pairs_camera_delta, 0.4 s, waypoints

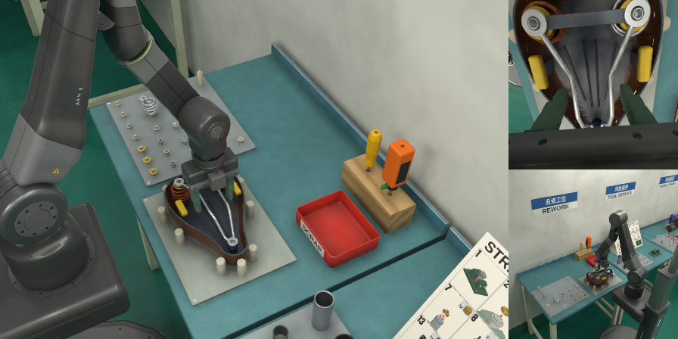R -90 66 1198, 1 70 72, 89 -34 31, 66. Base. Camera 1002, -1 -70 -72

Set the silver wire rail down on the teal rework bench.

position x=+0 y=+7 z=+7 rotation rx=-0.1 ry=+0.2 rz=-0.2 | base forward=+0 left=+0 turn_left=+0.0
